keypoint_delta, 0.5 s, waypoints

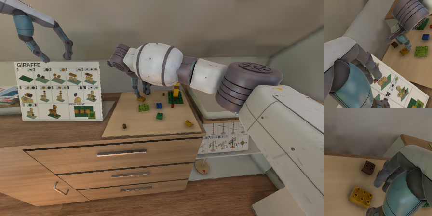R -125 324 599, -1 100 0, 51 0 86, 45, tips 22 25 153, 30 91 155, 6 91 155. L -400 83 446, 0 100 -2, -60 -1 -80, 46, tips 22 -25 153, 29 -91 154, 5 -91 154. Base. Camera 1248, 0 59 80, 100 0 0

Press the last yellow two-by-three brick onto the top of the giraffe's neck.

R498504500497500497503499504t500500500i500501500m500500500 L501500500t500500500i500500500m500500500 B500500500
